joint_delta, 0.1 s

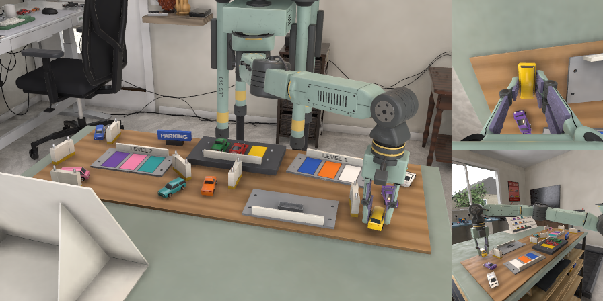R joints -15 102 -96 44 -78 94 66, 773 413 46, 0 0 -100, -13 -99 0, 29. Torso joints 619. Base. Camera 1725 356 646, -86 -26 -45, -28 96 -1

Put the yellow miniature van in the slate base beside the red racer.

R494527509482510530492490 B500500500
